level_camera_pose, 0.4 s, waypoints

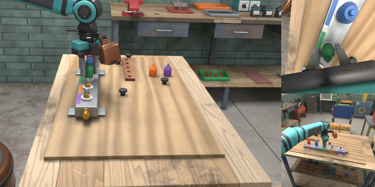R -167 438 1191, 0 100 0, 75 0 66, 41. Camera 525, 2 40 92, 100 -5 0
R458609548500600500575500566041

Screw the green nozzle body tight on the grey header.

R458610548500600500491500600041
